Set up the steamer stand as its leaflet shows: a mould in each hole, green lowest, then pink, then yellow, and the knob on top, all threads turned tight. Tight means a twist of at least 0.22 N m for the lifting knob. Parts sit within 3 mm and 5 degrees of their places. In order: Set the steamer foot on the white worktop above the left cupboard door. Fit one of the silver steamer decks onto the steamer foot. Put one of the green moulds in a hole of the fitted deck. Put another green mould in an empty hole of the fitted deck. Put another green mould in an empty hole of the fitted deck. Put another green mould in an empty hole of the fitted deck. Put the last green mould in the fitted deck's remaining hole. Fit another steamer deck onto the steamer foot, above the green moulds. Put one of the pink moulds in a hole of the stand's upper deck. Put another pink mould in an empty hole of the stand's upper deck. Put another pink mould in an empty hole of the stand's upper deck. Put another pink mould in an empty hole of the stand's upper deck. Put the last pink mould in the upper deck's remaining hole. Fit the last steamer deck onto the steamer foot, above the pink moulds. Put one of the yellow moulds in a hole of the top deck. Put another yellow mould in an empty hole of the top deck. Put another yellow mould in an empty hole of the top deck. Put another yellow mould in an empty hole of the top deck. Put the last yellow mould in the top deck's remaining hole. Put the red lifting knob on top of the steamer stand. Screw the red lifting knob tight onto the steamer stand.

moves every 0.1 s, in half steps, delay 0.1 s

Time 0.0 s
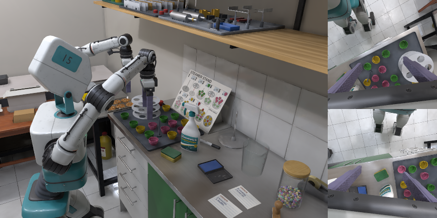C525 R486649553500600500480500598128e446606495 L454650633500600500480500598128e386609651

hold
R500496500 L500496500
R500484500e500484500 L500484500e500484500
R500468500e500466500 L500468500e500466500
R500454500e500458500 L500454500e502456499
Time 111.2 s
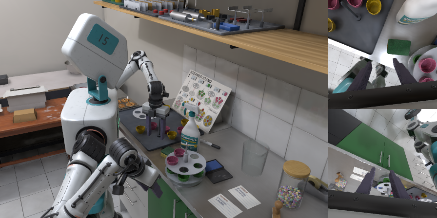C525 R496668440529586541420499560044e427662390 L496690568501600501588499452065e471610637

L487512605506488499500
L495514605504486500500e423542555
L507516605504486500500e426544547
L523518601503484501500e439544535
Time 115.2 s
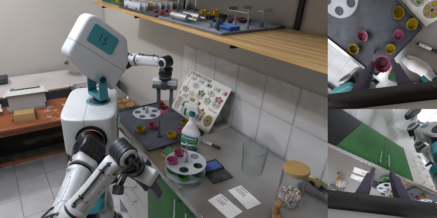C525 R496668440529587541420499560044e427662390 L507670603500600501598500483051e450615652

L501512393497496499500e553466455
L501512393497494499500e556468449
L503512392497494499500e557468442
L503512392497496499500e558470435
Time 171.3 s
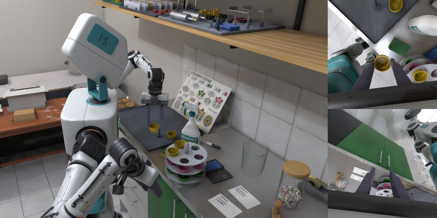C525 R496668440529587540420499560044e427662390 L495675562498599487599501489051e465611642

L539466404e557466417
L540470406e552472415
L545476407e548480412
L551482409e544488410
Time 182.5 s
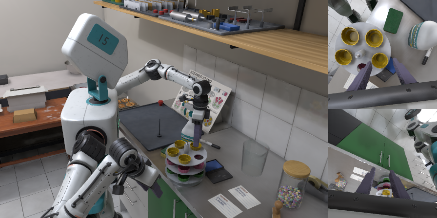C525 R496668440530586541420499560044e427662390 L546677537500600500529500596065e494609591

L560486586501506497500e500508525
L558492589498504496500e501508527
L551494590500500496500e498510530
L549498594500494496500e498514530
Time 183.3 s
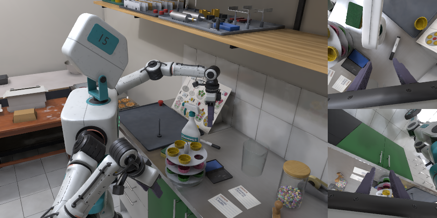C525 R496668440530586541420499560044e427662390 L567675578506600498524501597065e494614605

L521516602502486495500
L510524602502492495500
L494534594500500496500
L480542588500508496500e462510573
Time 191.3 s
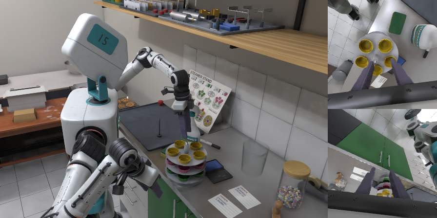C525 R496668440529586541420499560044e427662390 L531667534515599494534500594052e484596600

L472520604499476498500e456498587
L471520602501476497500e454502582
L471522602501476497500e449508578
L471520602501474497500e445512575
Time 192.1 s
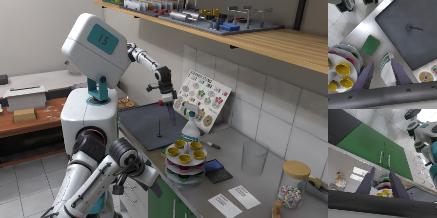C525 R496668440529586541420499560044e427662390 L518676579523597500498501600052e461600638

L479520605503476496500
L480520606504476498500e442564557
L482518605504476498500e443576554
L485520606503476496500e442580545
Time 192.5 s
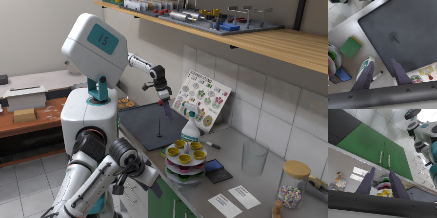C525 R496668440529586541420499560044e427662390 L514680602525597505479501598052e447611652

L487520610503474496500e439574535
L489518610504474498500
L491518609505476497500
L491518609505476497500
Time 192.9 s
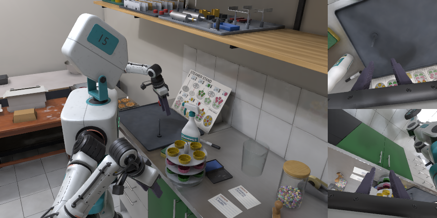C525 R496668440530586541420499560044e427662390 L511684626526596510461501592052e433628660

L491518609504476495500
L494518610504476495500
L492518611504476498500
L492516611505476497500
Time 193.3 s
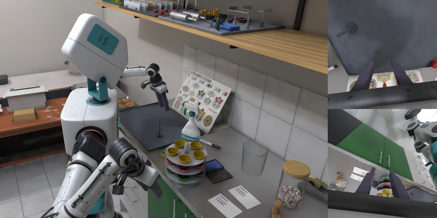C525 R496668440530586541420499560044e427662390 L509689649527595516446501584052e423641662

L491518609505476497500
L491518609505476497500
L494516610505476497500
L494516610505476497500
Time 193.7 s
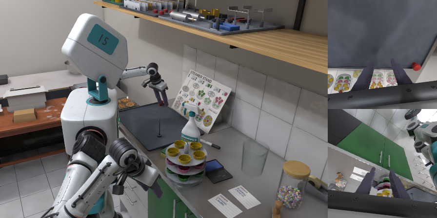C525 R496668440530586541420499560044e427662390 L507693673525594523431500573052e417646662

L491518609505476497500
L491518609505478497500
L491516609505478497500
L493516609505476497500
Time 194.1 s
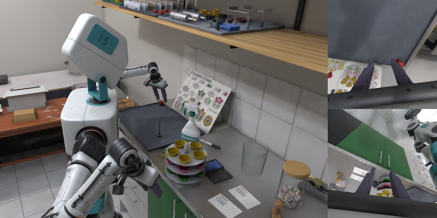C525 R496668440530586541420499560044e427662390 L505697697522593529420500560052e417646662

L494514606505476497500
L495512591505480497500
L496510568505486497500
L499504537504492500500
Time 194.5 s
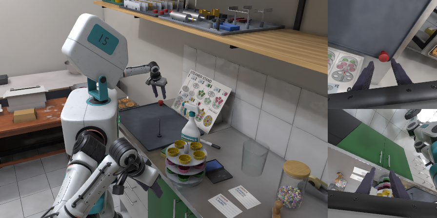C525 R496668441530586541420499560044e427662390 L503701718518592535411500546052e422643662

L502498512
L503498501502500499500
hold
L501504502
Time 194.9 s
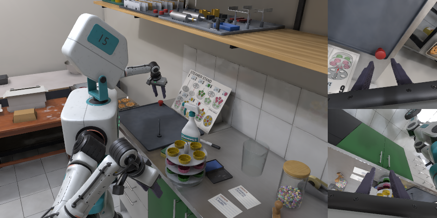C525 R496668440530586541420499560044e427662390 L503701721517592536410500544052e424642662

L504524500
L506544499
L506550499
L502542499500500500472
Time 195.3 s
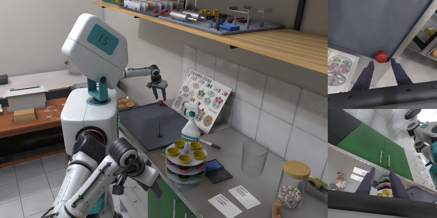C525 R496668440529587541420499560044e427662390 L504707721517591537410500544052e425642662

L500526500
L500510500
L502502499
hold
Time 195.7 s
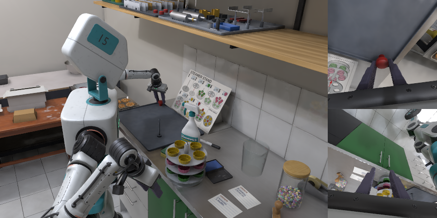C525 R496668440529587541420499560044e427662390 L504712721517591537410500544037e426642662

hold
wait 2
L500470491
L501442477
L504440445500502500500
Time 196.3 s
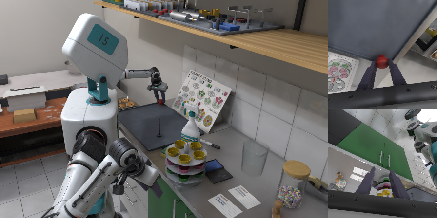C525 R496668441529587541420499560044e427662390 L504708720518591537410500544037e425642662

L508456414500504500500
L509464399500506500500
L509464395498506501500
L509464395498506501500
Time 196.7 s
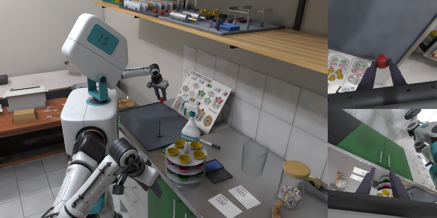C525 R496668440529587541420499560044e427662390 L506698701519591537412500547037e419644662

L509466395
L509466395498504501500
L509466395498506501500
L509466395498506501500
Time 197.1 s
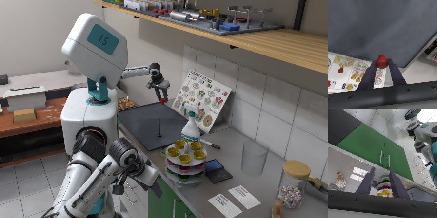C525 R496668440529587540420499560044e427662390 L507690678521591536414500550037e420643662

L509466395498506501500
L511466394498506501500e541466496
L511466394498506501500e547456495
L509464395498504501500
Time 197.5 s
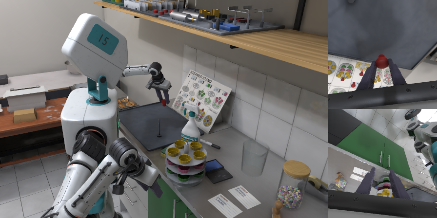C525 R496668441529587540420499560044e427662390 L509682655522591535416500554037e426639662

L509466395498504501500
L509466395498506501500
L509466395496506502500
L511466394498506501500
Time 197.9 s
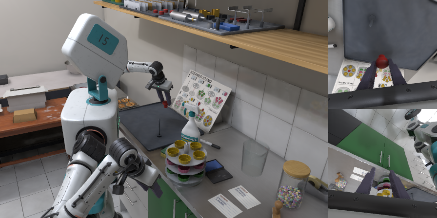C525 R496668440529587540420499560044e427662390 L511674632524591534418500557037e439628660

L511466394498506501500e568440461
L509466395498506501500e566438453
L509464395498504501500e564442447
L509464395498506501500e562446442
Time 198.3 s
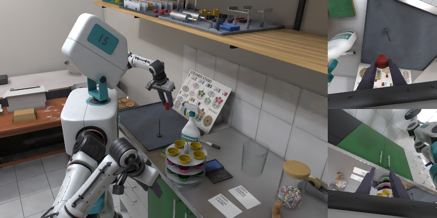C525 R496668440530587540420499560044e427662390 L513666609524591533420499560037e454615651

L509466395497506499500e558448435
L512468396497506499500e552448428
L513472395498506501500e539440417
L518478395500506500500e536446412
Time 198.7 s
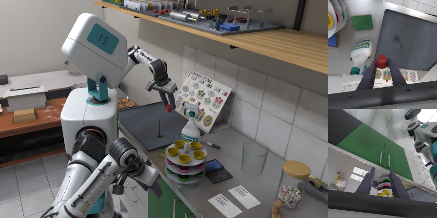C525 R496668441530587540420499560044e427662390 L515659586525591532423499563037e467603636

L520484394499506498500e541462412
L524494394497506499500e544478413
L529502393497508499500e542488409
L531508394499508498500
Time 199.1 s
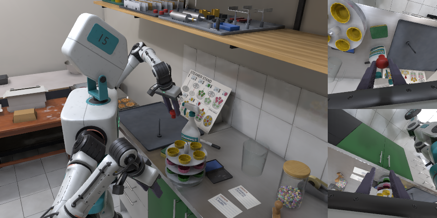C525 R496668441530587540420499560044e427662390 L520656563526591531425499567037e476594616

L535512397499506498500
L537520400499506498500
L540526406499508498500
L536524419
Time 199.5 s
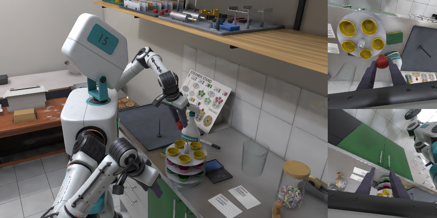C525 R496668440530587540420499560044e427662390 L527660540528591530429499570037e484595594

L528520439499504498500e511514441
L517512468499504498500
hold
hold
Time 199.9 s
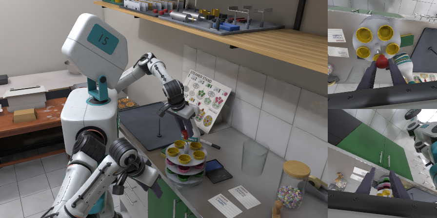C525 R496668440530587541420499560044e427662390 L532663529529591529431499572037e488598580

L501498502
L501500497
L502504487
L506508481
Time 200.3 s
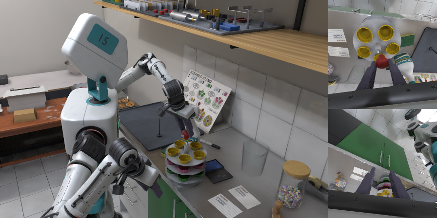C525 R496668440529587541420499560044e427662390 L532663528529591528431500572037e488598581

L505512484
L502514492
L500514500
L500512500
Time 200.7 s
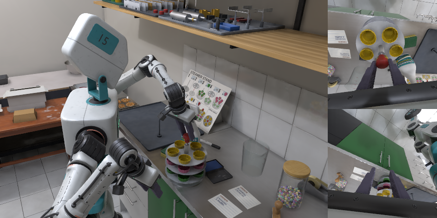C525 R496668440529587541420499560044e427662390 L533666526529591529431500572037e489600577

L501508502
hold
hold
L500504500
L500506500500500500510
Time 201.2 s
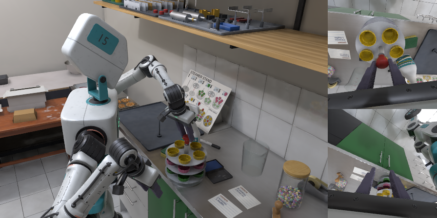C525 R496668440530586541420499560044e427662390 L533667526529591528431500572037e489600578

L500506500500500500509
L501500502
hold
L500500500498500501500
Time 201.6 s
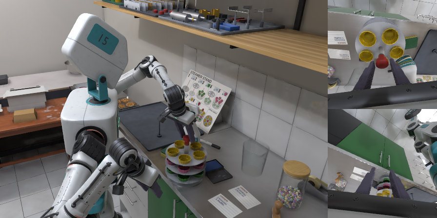C525 R496668440530586541420499560044e427662390 L533668526529591528431500572047e489601578

L499502498493500508500
L498502496485500515500
L498502496481500519500
L496502497480500522500
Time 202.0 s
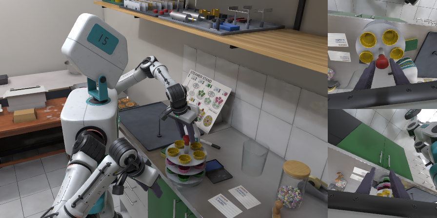C525 R496668440530586541420499560044e427662390 L533668525524594523431500572046e491602580

L496502497478500523500
L495502496477500521500
L496500497481500519500
L496500497485500515500
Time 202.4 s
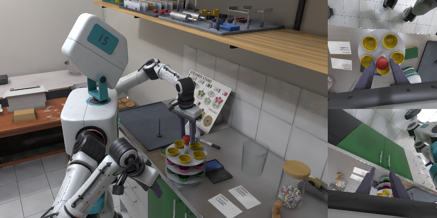C525 R496668440530586541420499560044e427662390 L532669525507599507431500572046e494607587

L498500496491500509500
hold
hold
L500500500500500500478
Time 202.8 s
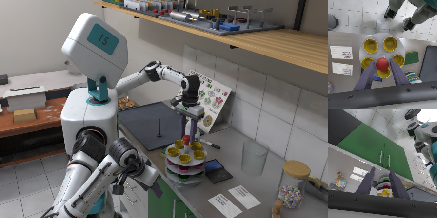C525 R496668440530586541420499560044e427662390 L531669524500600500431500572046e495610589

hold
hold
hold
hold
hold
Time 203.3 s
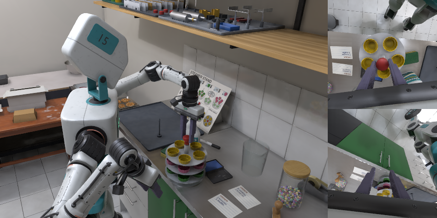C525 R496668440530587541420499560044e427662390 L531668524500600500431500572037e495610589

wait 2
L500502500
L500504500e497494499
L500506500
L500506500500506500500
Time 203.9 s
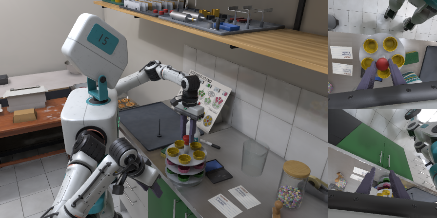C525 R496668440530587541420499560044e427662390 L531669524500600500431500572037e495609589

L500508500500544500500
L500508500500584500500
L500508500500602500500e508518502
L500506500500606500500e506516503
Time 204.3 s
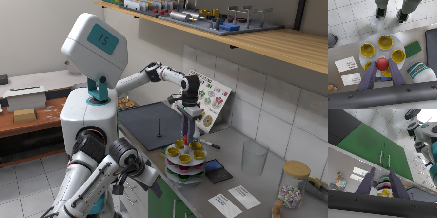C525 R496668440530586541420499560044e427662390 L531669524500600500466500594037e495611589

L498506501500606500500
L498506501500606500500
L499506503500606500500e506516503
L499506503500606500500
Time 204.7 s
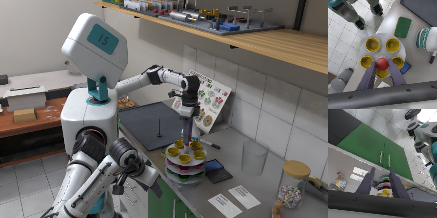C525 R496668440530586541420499560044e427662390 L531669524500600500543500590037e497615589

L499506503500606500500
L499506503500606500500e505514502
L499506503500606500500
L500506504500606500500
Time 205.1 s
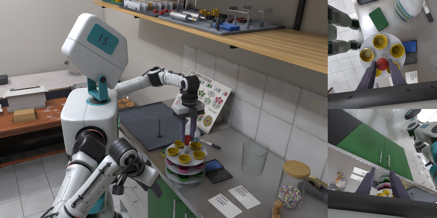C525 R496668440530586541420499560044e427662390 L531669524500600500595500532037e498617589

L500506504500606500500e504510503
L502506504500606500500
L502506504500606500500
L502506504500606500500e503506501
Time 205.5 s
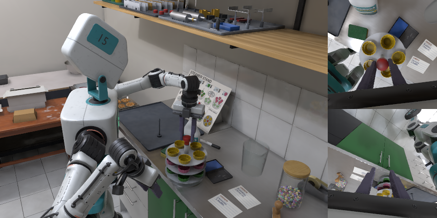C525 R495668440530586541420499560044e427662390 L531669524500600500589500454037e499620589

L502506504500606500500e497490504
L502506504500606500500
L502506504500606500500e501504502
L504506503500606500500
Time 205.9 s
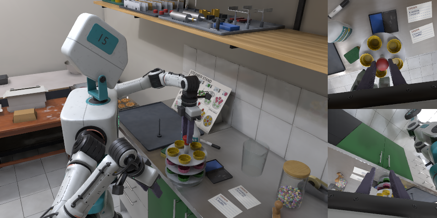C525 R495668440530586541420499560044e427662390 L531669524500600500529500404037e499620589

L504506503500606500500e502504499
L504506503500606500500e497494504
L503506501500606500500
L503506501500598500500
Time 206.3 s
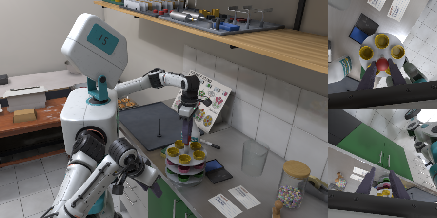C525 R495668440530586541420499560044e427662390 L531669524500600500452500412037e499619589

L503506501500562500500e501504502
hold
L503506501500504500500
hold
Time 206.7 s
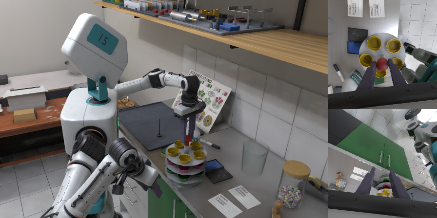C525 R496668440530586541420499560044e427662390 L531669524500600500423500436037e499620589

L503506501500500500510
L503506501500500500509
hold
hold
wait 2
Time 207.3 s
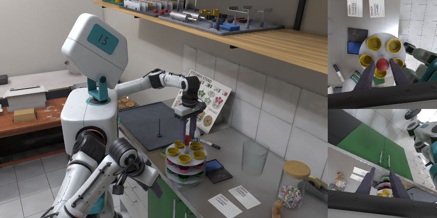C525 R496668440529587541420499560044e427662390 L531670524500600500423500436046e499620589

L500498500500492500500
L500498500500454500500
L500500500500414500500
L500500500500396500500e496488502
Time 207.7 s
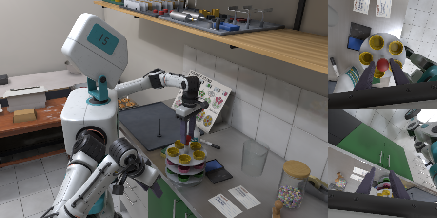C525 R496668440529587541420499560044e427662390 L531669524500600500441500419046e499620589

L500500500500392500500
L500500500500390500500
L500500500500392500500e494484501
L500500500500392500500
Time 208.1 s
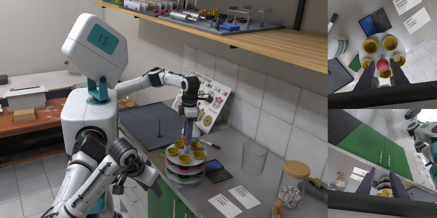C525 R496668440530587541420499560044e427662390 L531669524500600500519500402046e498618590

L500500500500392500500
L500500500500392500500e495484498
L500500500500390500500
L499500498501390502500e492482498
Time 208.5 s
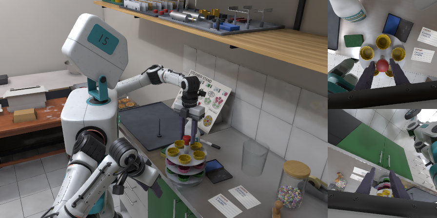C525 R496668440529587541420499560044e427662390 L532669524500600500585500447046e497615590

L500500500501392502500
L500498500500392500500
L500500500500392500500e493484499
L500500500500392500500
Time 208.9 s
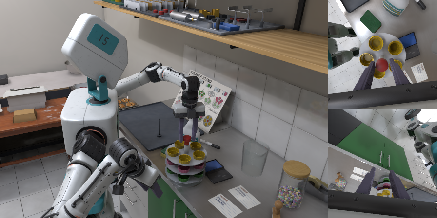C525 R496668440530587541420499560044e427662390 L531669524500600500596500527046e495611590

L500500500500392500500e491478496
L500500500500392500500
L500500500500392500500e488480495
L500500500500392500500
